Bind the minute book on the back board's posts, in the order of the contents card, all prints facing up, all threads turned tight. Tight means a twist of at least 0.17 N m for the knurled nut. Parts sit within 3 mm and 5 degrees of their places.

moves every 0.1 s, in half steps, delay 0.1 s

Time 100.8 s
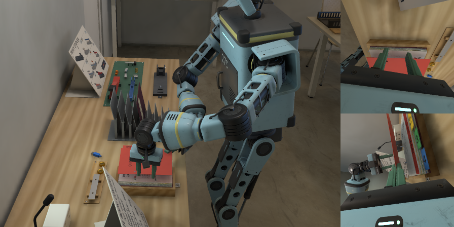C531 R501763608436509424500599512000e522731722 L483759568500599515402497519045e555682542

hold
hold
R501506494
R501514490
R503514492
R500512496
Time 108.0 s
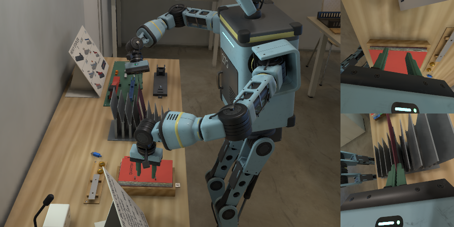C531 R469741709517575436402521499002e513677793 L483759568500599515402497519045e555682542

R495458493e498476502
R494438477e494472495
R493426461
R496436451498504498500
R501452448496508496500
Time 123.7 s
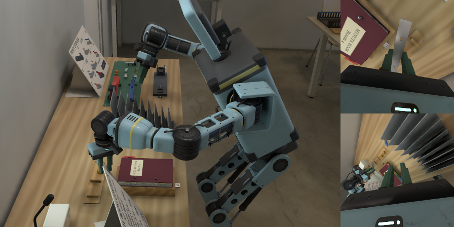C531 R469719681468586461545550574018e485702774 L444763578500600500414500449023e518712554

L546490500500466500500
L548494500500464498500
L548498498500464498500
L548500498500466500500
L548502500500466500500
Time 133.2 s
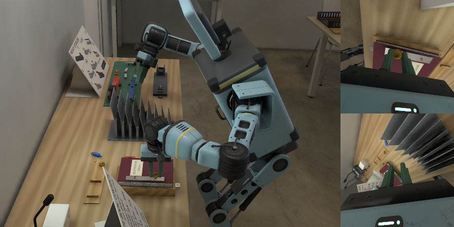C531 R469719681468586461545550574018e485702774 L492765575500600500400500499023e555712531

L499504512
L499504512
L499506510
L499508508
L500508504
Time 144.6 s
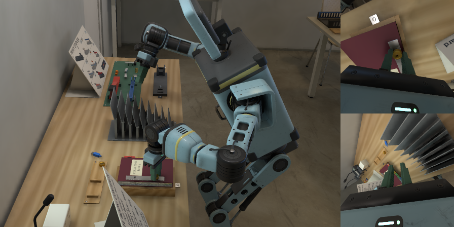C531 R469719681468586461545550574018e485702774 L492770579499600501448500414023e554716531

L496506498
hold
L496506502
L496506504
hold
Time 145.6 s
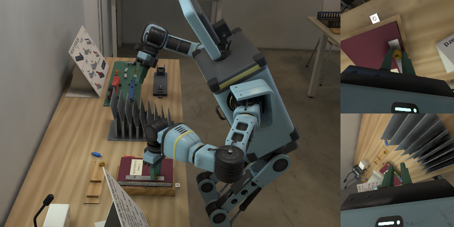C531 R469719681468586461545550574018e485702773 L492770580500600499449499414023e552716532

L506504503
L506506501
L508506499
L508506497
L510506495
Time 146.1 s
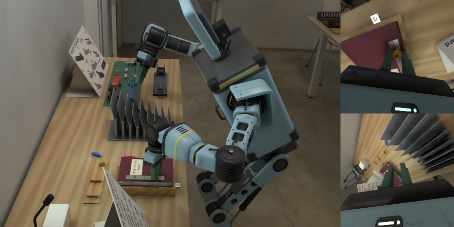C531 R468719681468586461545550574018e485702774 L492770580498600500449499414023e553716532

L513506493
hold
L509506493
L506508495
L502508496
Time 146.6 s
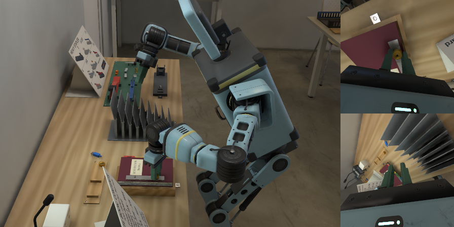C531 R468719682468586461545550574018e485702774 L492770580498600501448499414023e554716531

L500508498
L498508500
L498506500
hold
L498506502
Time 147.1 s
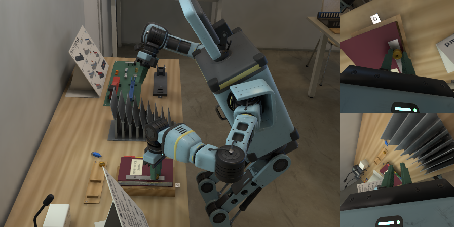C531 R469719681468586461545550574018e485702773 L492770580499600500449500414023e553716532

hold
L500506500
L498506500
L498506498
L496504496
L496506496
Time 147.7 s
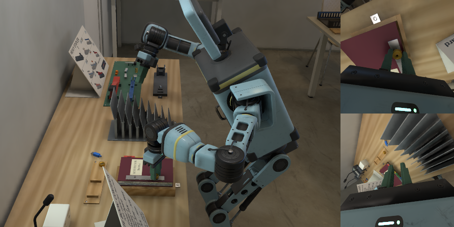C531 R469719681468586461545550574018e485702774 L492770580500600500449500414023e553716532

L495506493
L495506494
L493506493
L493504493
L498500500500500500500
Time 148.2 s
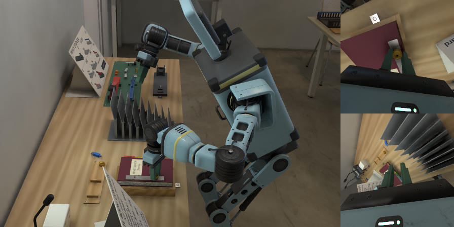C531 R469719681468586461545550574018e485702774 L491770580500600500448500414023e553716532

hold
L498502500
hold
hold
L498502500500544500500
L498502500500588502500
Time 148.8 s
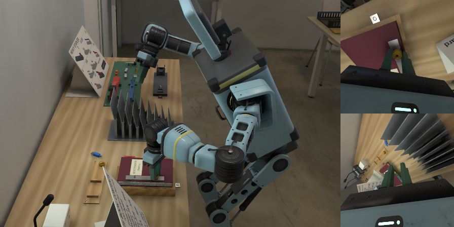C531 R469719681468586461545550574018e485702774 L492770580500600500449500414023e552716532

L498502500502602502500
L498500500502604500500
L498500500500604500500e498494500
L498500500500604500500
L498500500502604500500
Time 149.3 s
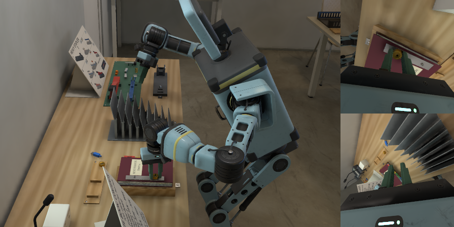C531 R469719681468586461545550574018e485702774 L491770579500600500401500487023e553716532

L498500500502602500500
L498500500502602500500
L500500500500602502500e500494500
L500500500500600502500
L500500500502602502500
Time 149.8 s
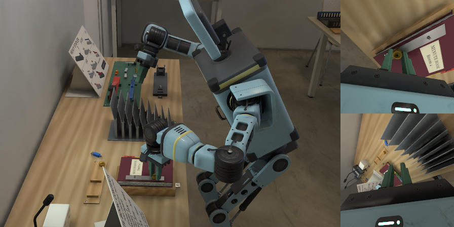C531 R469719681468586461545550574018e485702774 L491770579501600500433500575023e552716532

L500500500502602500500
L500500498502600500500
L500500498502602500500e500494500
L500500498502596500500
L500500500502558500500
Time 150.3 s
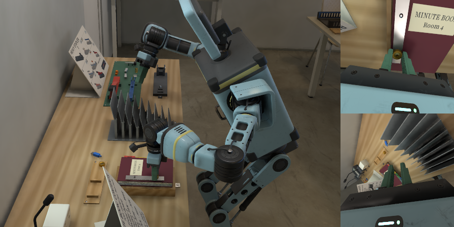C531 R469719681468586461545550574018e485702774 L491770579501600500524500597023e552716532

L500500500502520500500
hold
hold
L500500500500456500511
L500500500500412500500
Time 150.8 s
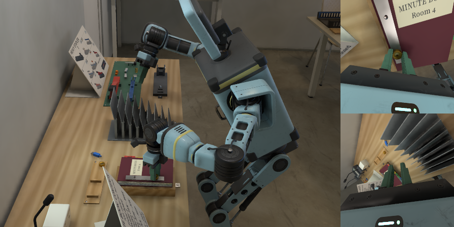C531 R469719681468586461545550574018e485702774 L491770579500600500548500588023e552715532

L500502500500396500500
L500502500500396500500e500496500
L500500500500396500500
L500498500500396498500
L500500500500396498500
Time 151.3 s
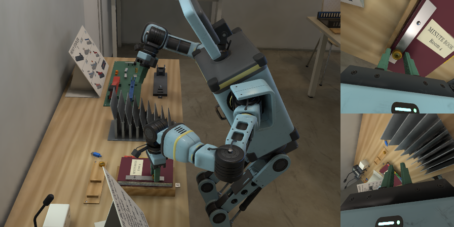C531 R469719681468586461545550574018e485702774 L491770579500600500469500595034e553715532

L500500500500396500500
L500500500498396500500e502498498
L500500500498398500500
L500500502500396500500
L500500500500396500500
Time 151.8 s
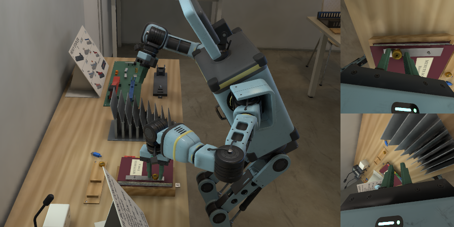C531 R469719681468586461545550574018e485702774 L491770579500600500401500517034e552716532

L500500500500396500500
L500500500500396500500e500498500
L500500500498396498500
L500500500498396500500
L500500500500396500500
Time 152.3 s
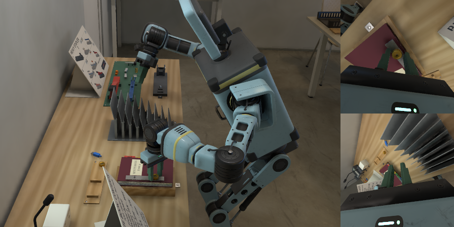C531 R469719681468586461545550574018e485702774 L491770579500600500425500433034e552717532

L500500500500396500500e502496498
L500500500500396500500
L500500500498396500500
L500500500498398498500
L500500500500396500500
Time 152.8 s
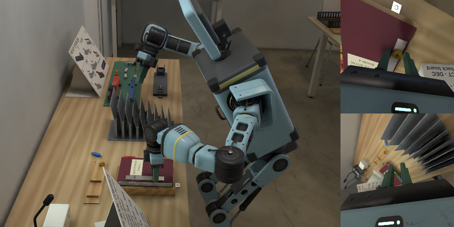C531 R469719681468586461545550574018e485702774 L491770579500600500515500401034e552717532

L500500500500396500500e500496500
L500500500500396500500
L500500500500396500500
L500500500498396498500
L500500500498396498500
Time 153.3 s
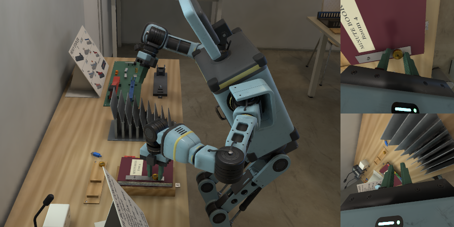C531 R469719681468586461545550574018e485702774 L491770579500600500594500467034e553717532

L500500500500412500466
L500500500500484500500
L500502500500562500500e498492500
L498502500502598500500
L498502500502604500500
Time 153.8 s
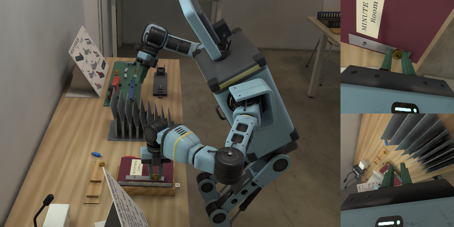C531 R469719681468586461545550574018e485702773 L492770579501600500600499500023e552718532

L498500500500606502500
L498500500500606502500
L498500500502604502500
L498502500502604500500e502496498
L498500500502606500500
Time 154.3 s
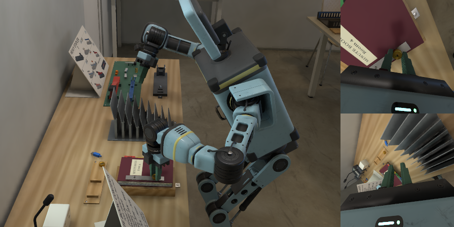C531 R469719681468586461545550574018e485702774 L492770579501600500556499417023e552718532

L498500500502604502500
L498500500502604502500
L498500500502604502500e500494500
L498500500502604500500
L498500500502604500500
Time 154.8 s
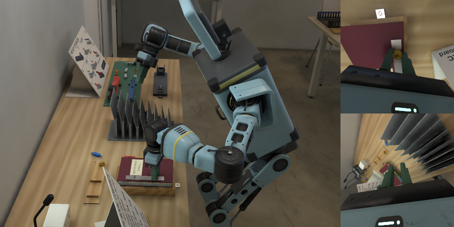C531 R469719681468586461545550574018e485702774 L492770579501600499461500408023e552717532

L498500500502604500500
L498500500502604500500e502494498
L498500500502604500500
L498500500502604500500
L498500500502604500500
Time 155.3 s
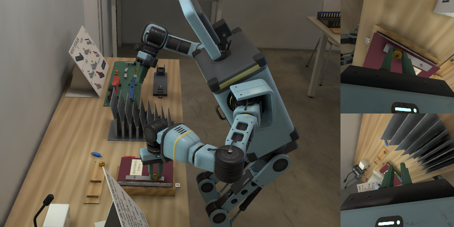C531 R469719681468586461545550574018e485702774 L492770579500600499402500482023e552716532

L498500500502604500500
L498500500502604500500e502494498
L498500500502604500500
L498500500500604500500
L498500500500604502500
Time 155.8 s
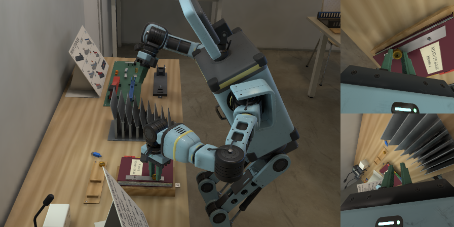C531 R469719681468586461545550574018e485702774 L491770579501600500431500573023e552716532

L498500500502604502500
L498500500502604500500e498492500
L500500500502604500500
L500500500502596502500
L498500500502560502500
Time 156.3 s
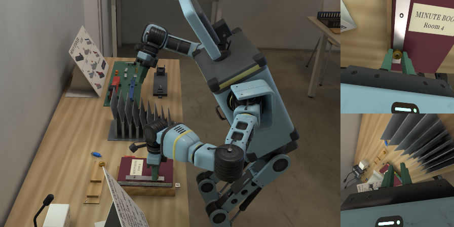C531 R469719681468586461545550574018e485702774 L491770579501600500513500599023e552715532

L498500500500522500500
hold
hold
L500500500500454500511
L500500500500410500500
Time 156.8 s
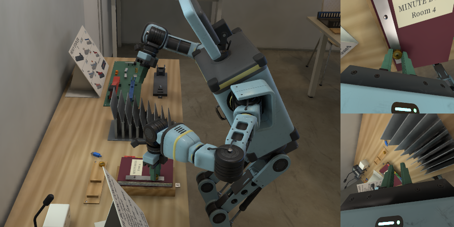C531 R469719681468586461545550574018e485702773 L491770579501600500549500587023e552715532

L500502500500396500500
L500502500500396500500e500498500
L500500500500396500500
L500498500500396500500
L500500500500396498500
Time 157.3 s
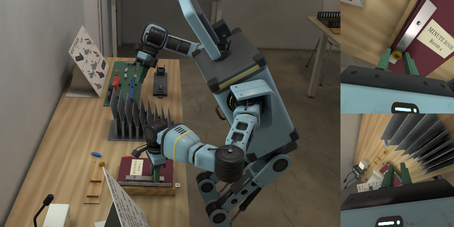C531 R469719681468586461545550574018e485702773 L491770579500600500459500591034e552716532

L500500500500396498500
L500500500498398500500e500498500
L500500500498396500500
L500500502500396500500
L500502500500396500500
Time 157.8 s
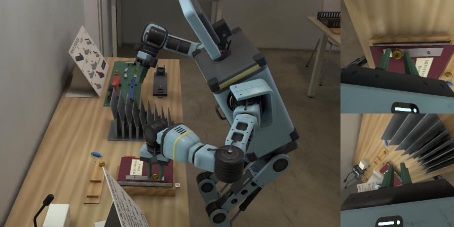C531 R469719681468586461545550574018e485702774 L491770579500600500401500516034e552716532

L500500500500396500500e500496500
L500500500498396500500
L500500500498396500500
L500500500500396500500
L500500500500396500500
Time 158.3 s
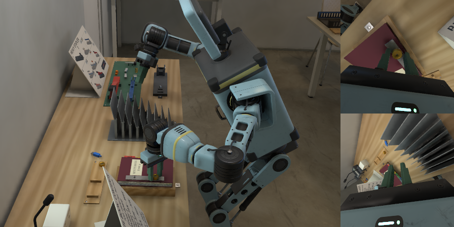C531 R469719681468586461545550574018e485702774 L491771579500600499432500426034e552717532

L500500500500396500500e500498500
L500500500500396500500
L500498500498396500500
L500500500498396498500
L500500500500396498500
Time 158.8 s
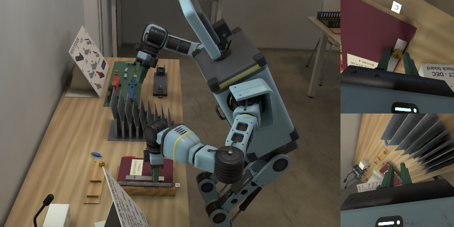C531 R469719681468586461545550574018e485702774 L491770579500600500515500401034e552717532

L500500500500396500500e502496498
L500500500498396500500
L500500500498398500500
L500500500500396500500
L500500500500396500500
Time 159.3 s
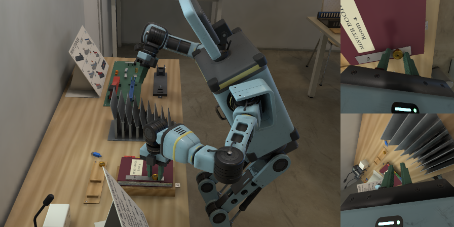C531 R469719681468586461545550574018e485702774 L491770579501600500591499458034e552718532

L500500500500410500466e500498500
L500502500500484500500
L500500500500562500500
L498500498500598500500
L498500498500606500500
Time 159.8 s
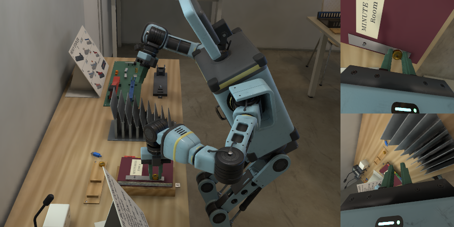C531 R469719681468586461545550574018e485702774 L491771580501600500600499501024e552718532

L498500498500606500500e498492500
L498500500502604500500
L498500500502606500500
L498500500502606502500
L498500500502606502500
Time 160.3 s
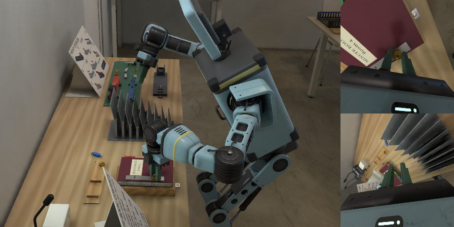C531 R469719681468586461545550574018e485702773 L492771579501600500556499417024e552717532

L498500500502604502500
L496500500502606500500e498492500
L496500500502606500500
L498500502502604502500
L498500502504604502500
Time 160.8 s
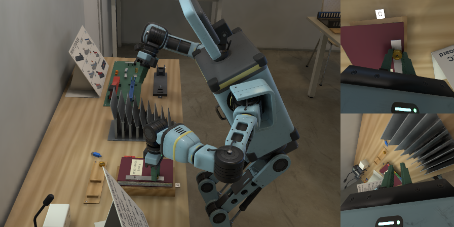C531 R469719681468586461545550574018e485702774 L492771579501600499470500405024e552717532

L498500502504604500500
L498500502502606500500
L498500502502606500500e496494502
L498500502502606500500
L498500502502604500500
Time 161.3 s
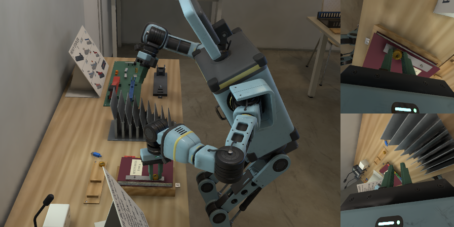C531 R469719681468586461545550574018e485702774 L492771579500600499402500482024e552716532

L498500502502604500500
L498500502502604500500
L500500502502604500500e500496500
L500500502502604500500
L500500502502604500500
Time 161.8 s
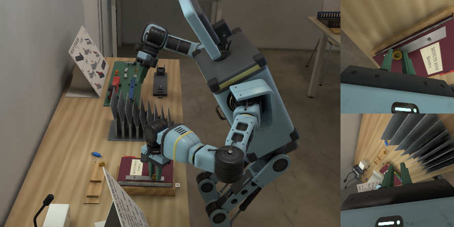C531 R469719681468586461545550574018e485702774 L491771579500600500424500565024e552716532

L500500502502604500500
L500500502502604500500e498490500
L500500500502604500500
L500500500502598500500
L500500500502560500500
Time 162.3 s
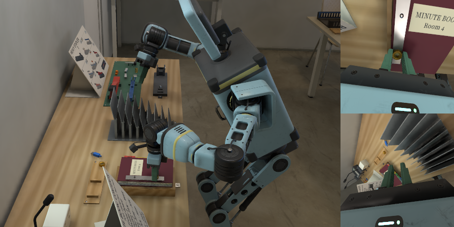C531 R469719681468586461545550574018e485702773 L491771579500600500523500597024e552715532

L500500500502520500500
hold
hold
L500500500500456500510
L500500500500412500500
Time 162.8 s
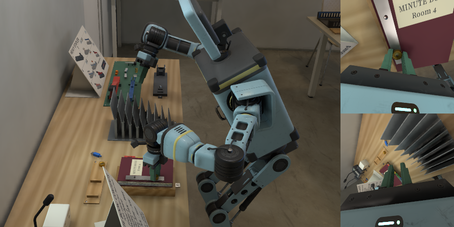C531 R469719681468586461545550574018e485702773 L491771579500600500548500588024e552715532

L500500500500398500500
L500500500500396498500
L500500500500396500500e500496500
L500500500500396500500
L500498500500396500500
